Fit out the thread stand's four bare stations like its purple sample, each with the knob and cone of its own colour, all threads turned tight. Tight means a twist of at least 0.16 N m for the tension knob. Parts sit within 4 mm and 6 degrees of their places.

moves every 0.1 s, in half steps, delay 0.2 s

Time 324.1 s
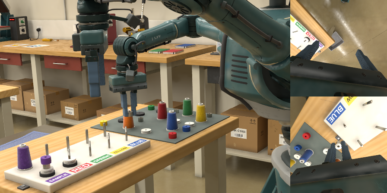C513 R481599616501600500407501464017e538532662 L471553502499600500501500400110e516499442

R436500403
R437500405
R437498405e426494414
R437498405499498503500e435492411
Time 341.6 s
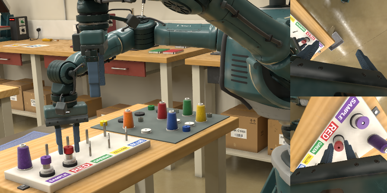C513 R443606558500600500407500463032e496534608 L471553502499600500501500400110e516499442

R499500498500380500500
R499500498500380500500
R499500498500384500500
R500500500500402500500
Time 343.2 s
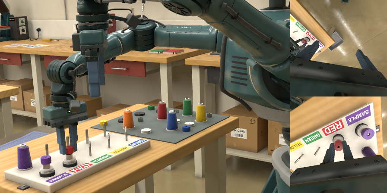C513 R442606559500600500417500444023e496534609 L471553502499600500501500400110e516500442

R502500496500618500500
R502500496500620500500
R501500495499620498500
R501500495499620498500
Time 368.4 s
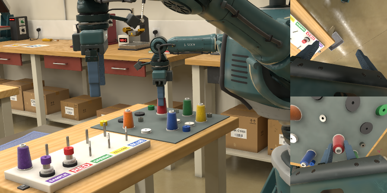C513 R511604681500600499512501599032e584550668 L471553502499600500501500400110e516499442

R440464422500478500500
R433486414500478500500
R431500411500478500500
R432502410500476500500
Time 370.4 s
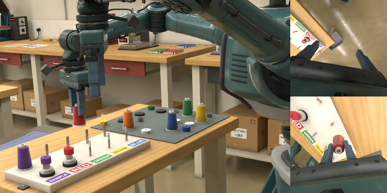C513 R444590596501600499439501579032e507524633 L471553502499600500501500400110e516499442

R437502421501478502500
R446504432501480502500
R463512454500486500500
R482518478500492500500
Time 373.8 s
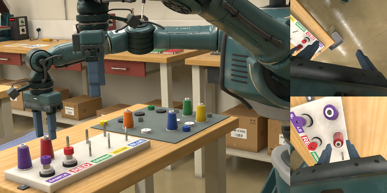C513 R426598574500600499421500562044e494536601 L471553502499600500501500400110e516499442

R546498601500488500500
R548500604499486498500
R548500604499486498500
R548502604499486498500
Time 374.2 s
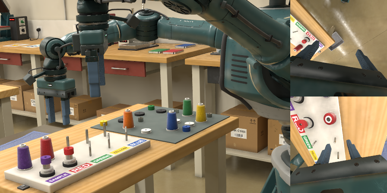C513 R434593591500600500417500555047e500529620 L471553502499600500501500400110e516499442

R547500602500486500500
R547500602502486499500
R548500604502486499500
R546500605500486500500
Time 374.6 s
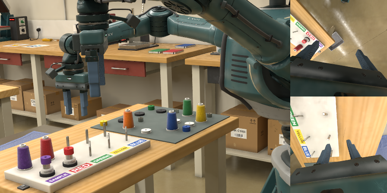C513 R444594613500600499411500546047e511528639 L471553502499600500501500400110e516499442

R548500604500486500500e564504557
R548500604499486498503e561500548
R547500602499486498500e561508543
R547500602500486500500e558514540
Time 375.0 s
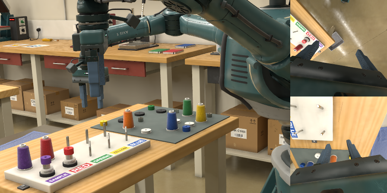C513 R454594634500600499407500537047e524529653 L471553502499600500501500400110e516499442

R547502602502486499500e557512533
R545504603502486499500e556510527
R545522599500486500500
R542542594500488500500
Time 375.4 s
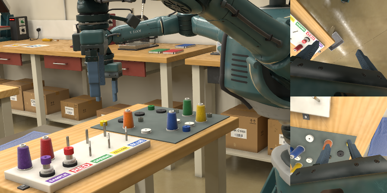C513 R464594656500600499404501527050e537531661 L471553502499600500501500400110e516499442

R538562584502490499500
R533570571502490499500
R521558548
R510538524
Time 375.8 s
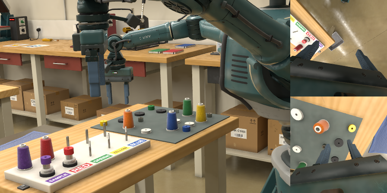C513 R473604674501600499402501519050e545535665 L471553502499600500501500400110e516499442

R504518507
R500506500
R500500500500500500500
R500500500
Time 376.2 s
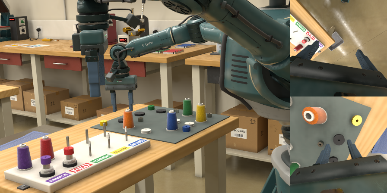C513 R475611679500600499401500517050e546538666 L471553502499600500501500400110e516499442

R500502500
R500512500
R498524501
R498532501
R498536501
R500530500
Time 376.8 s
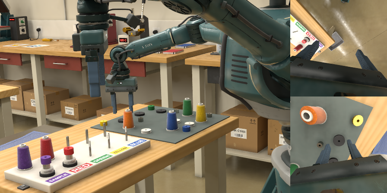C513 R475613679500600499401501517050e545538665 L471553502499600500501500400110e516499442

R500522500
R500512500
R500506500
hold
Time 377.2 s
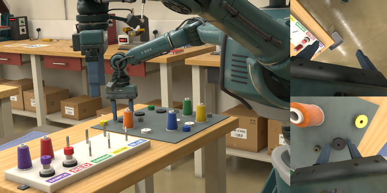C513 R475619680500600500401501517050e544540665 L471553502499600500501500400110e516499442

R499500498
R499500498500500500460
R500500500500500500460
R500500500500500500460
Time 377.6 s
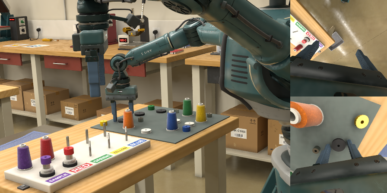C513 R475620679500600500401500517050e543540665 L471553502499600500501500400110e516499442

hold
hold
hold
R500500500500500500460
R500500500500500500461
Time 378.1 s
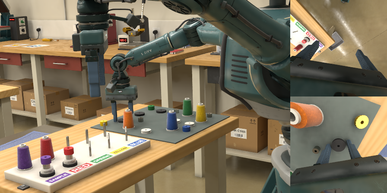C513 R475620679500600500401500517043e543540665 L471553502499600500501500400110e516499442

hold
hold
R500482500
R499460498
R498428489498498501500
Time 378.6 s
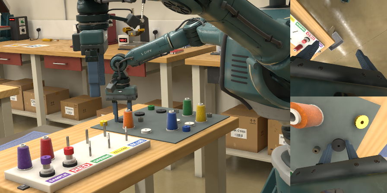C513 R475620679500600500401501517039e543540665 L471553502499600500501500400110e516499442

R497408476500494500500e519474505
R492412447500492500500e511474503
R485436420500488500500e499480498
R482468399500486500500e485488495
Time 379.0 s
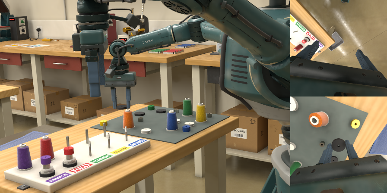C513 R474605676500600499401500514039e547537666 L471553502499600500501500400110e516499442

R479488391500484500500e475486489
R480500388500484500500e466486485
R480500388500484500500e459490482
R481500386499482498500
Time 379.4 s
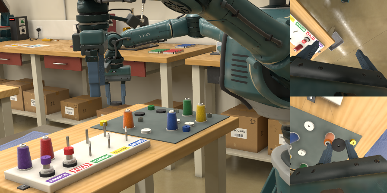C513 R470598655500600500400500504039e544533665 L471554502499600500501500400110e516499442

R481502386499482498500
R480502388498484501500
R480500388498484501500
R480498388498484501500e439486457
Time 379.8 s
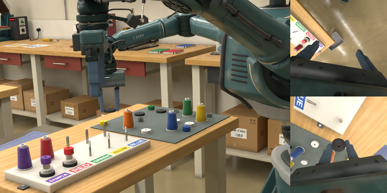C513 R466598631501600500400501492039e535531660 L471553502499600500501500400110e516499442

R480500388500484500500e438484451
R480500388500484500500e437488445
R479500387500484500500e439492441
R480500388498484501500e441494435
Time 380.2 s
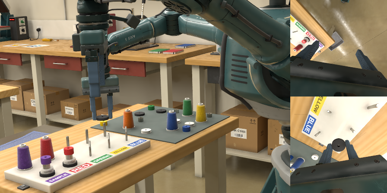C513 R461598608500600500402500480039e523529652 L471553502499600500501500400110e516499442

R480500388498482501500
R481500397500484500500
R484504410500486500500
R491514442
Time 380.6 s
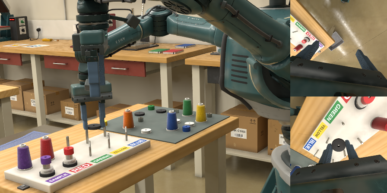C513 R457598585500600500405500468039e510527638 L471553502499600500501500400110e516499442

R497520472498496501500
R498516492
hold
hold
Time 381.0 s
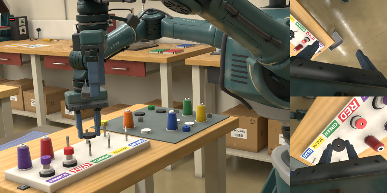C513 R455601574500600500407500463039e504529629 L471553502499600500501500400110e516499442

hold
R501504502
R501508502
R500510500
R500508500
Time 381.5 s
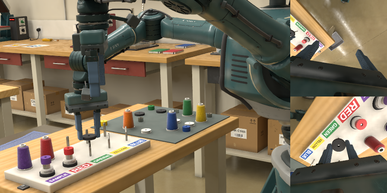C513 R455602574500600499407500463039e504529628 L471553502499600500501500400110e516499442

R500510500
R500510500
hold
R500502500
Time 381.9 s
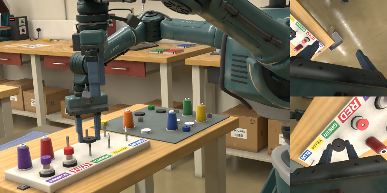C513 R455604574500600500407500463039e503530628 L471553502499600500501500400110e516499442

hold
hold
R500514500
R500526500
R500538500
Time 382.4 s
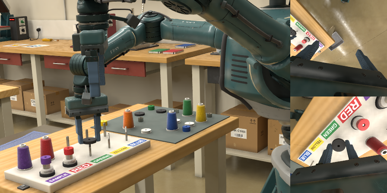C513 R455605574500600500407500463039e503531628 L471553502499600500501500400110e516499442

R500538500
R500534500
R500524500
R500516500
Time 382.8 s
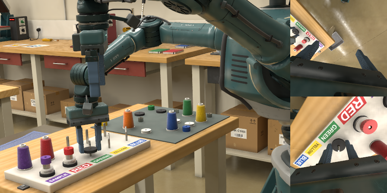C513 R455612574500600500407500463039e503534628 L471553502499600500501500400110e516499442

R500508500500500500510
R500502500500500500509
hold
hold
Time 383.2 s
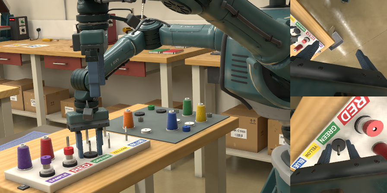C513 R455615574500600500407500463048e502536627 L471553502499600500501500400110e516499442

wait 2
R500484500
R501466502
R506436510e511462514
R514420524
R530432550
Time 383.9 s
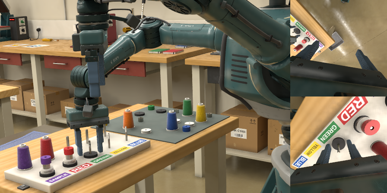C513 R455612574500600500407500463048e503535628 L471553502499600500501500400110e516499442

R543464572
R550486589
R554496591502500499497
R554500591
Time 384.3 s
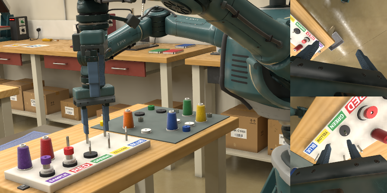C513 R461599584500600499407500463048e510528638 L471553502499600500501500400110e516499442

R554502591
R554500591e581508561
R554500591e588510557
R554500591e592518552
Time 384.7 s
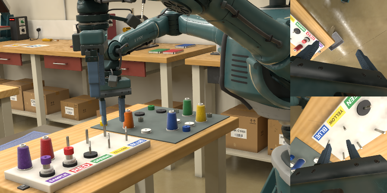C513 R472599603500600500407500463045e525529653 L471553502499600500501500400110e516499442

R554502591e595524546
R554508591
R552518588
R546538577500502500500
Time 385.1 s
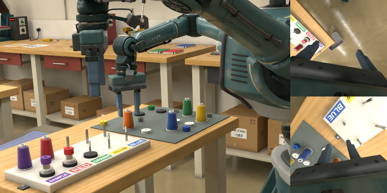C513 R484599622500600500407500463045e544532665 L471553502499600500501500400110e516499442

R539554565
R525550541
R512534521
R501516506
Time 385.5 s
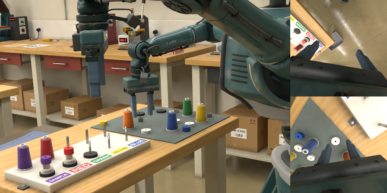C513 R494606638500600499407500464045e561539669 L471553502499600500501500400110e516499442

hold
R500500500
hold
R500502500
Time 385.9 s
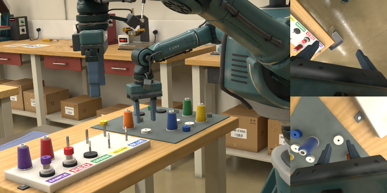C513 R495611641500600500407500464045e563540669 L471553502499600500501500400110e516499442

R498512501
R500524500
R500532500
R500536500
R500530500
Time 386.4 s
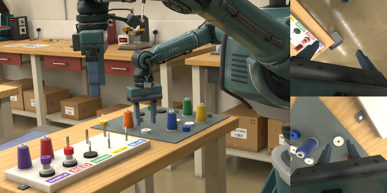C513 R495614641500600500407500464045e562540669 L471553502499600500501500400110e516499442

R500522500
R500512500
R500506500
hold
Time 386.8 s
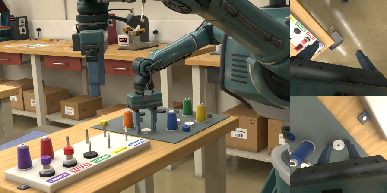C513 R495620641500600500407500464045e560540669 L471553502499600500501500400110e516499442

R500502500
R500500500499500498460
R500500500499500498460
R500500500500500500460
hold
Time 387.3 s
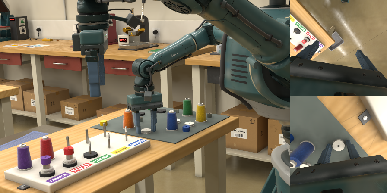C513 R495620641500600500407500464040e560540669 L471553502499600500501500400110e516499442

hold
hold
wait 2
R500484500
R499464498
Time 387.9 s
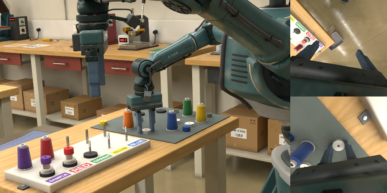C513 R495620641500600500407500464033e560540669 L471553502499600500501500400110e516499442

R495434491
R489412481
R476414460
R463432438e441470486
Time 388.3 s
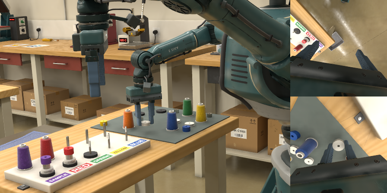C513 R495611640500600499407500464033e561540669 L471553502499600500501500400110e516499442

R452462419e415462478
R447484411500498500500e404460468
R445498407e403472462
R443500408e405476454
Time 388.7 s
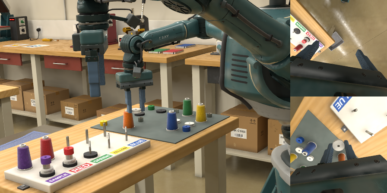C513 R486598626501600500407501464033e551535667 L471553502499600500501500400110e516499442

R444502405
R444500405
R445500407
R445500407
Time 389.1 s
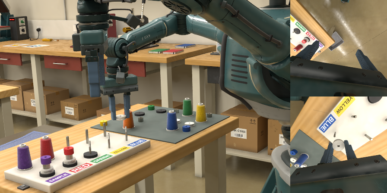C513 R473598604501600500407501463033e526528654 L471553502499600500501500400110e516499442

R445500407
R445500407e430494418
R450502416e442496423
R457504428e455500432
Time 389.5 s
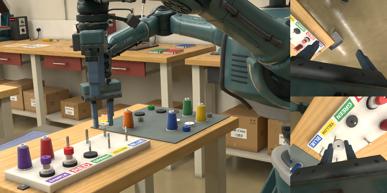C513 R463598587501600500407501463033e514528643 L471553502499600500501500400110e516499442

R473514455
R487520478
hold
R500504500
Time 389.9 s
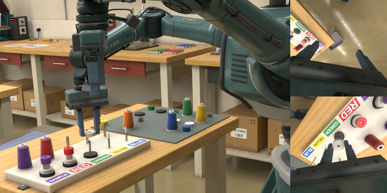C513 R455601574500600500407500463033e504528628 L471553502499600500501500400110e516499442

hold
hold
R498506501
R498510501
R500512500
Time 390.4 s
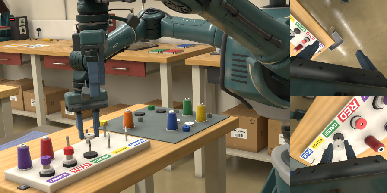C513 R455601574500600500407500463033e504529628 L471553502499600500501500400110e516499442

R500508500
R500508500
R500510500
hold
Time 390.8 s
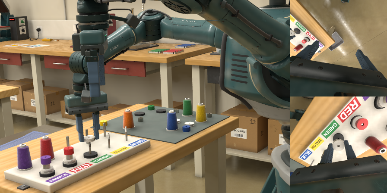C513 R455603574500600500407500463033e503530628 L471553502499600500501500400110e516499442

hold
hold
R500510500
R500522500
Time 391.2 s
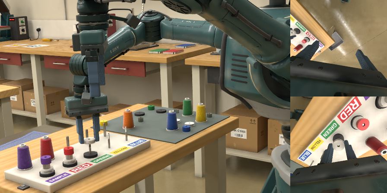C513 R455605574500600500407500463033e503530628 L471553502499600500501500400110e516499442

R500532500
R500532500
R500526500
R500520500
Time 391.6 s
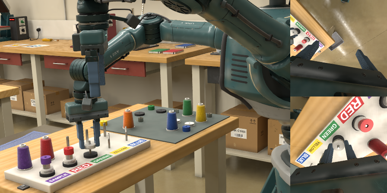C513 R455609574500600500407500463033e503532628 L471553502499600500501500400110e516499442

R500512500
R500506500500500500510
R500502500500500500509
hold
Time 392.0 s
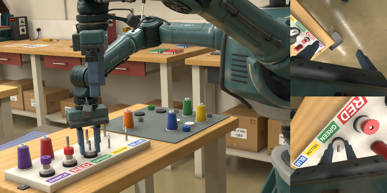C513 R455613574500600500407500463033e502534627 L471553502499600500501500400110e516499442

hold
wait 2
R500480500
R500460504
R507436519
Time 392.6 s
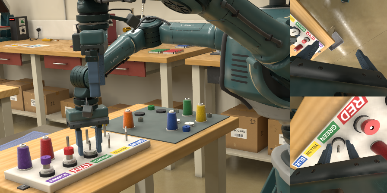C513 R455613574500600500407500463042e502535627 L471553502499600500501500400110e516499442

R515428540500500500497
R524446572
R531478595500500500496e556484574
R537498609
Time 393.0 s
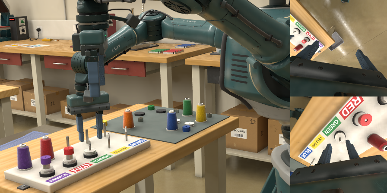C513 R456602578500600500407500463042e506529632 L471553502499600500501500400110e516499442

R538500610
R539500609
R538500610502500499496
R537500609
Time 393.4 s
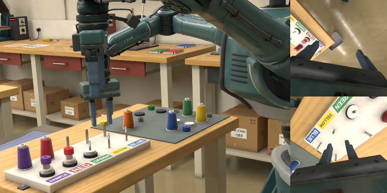C513 R463599599499600499407499463038e519528648 L471553502499600500501500400110e516499442

R537500609
R538500610
R538500610499500498495
R537500609
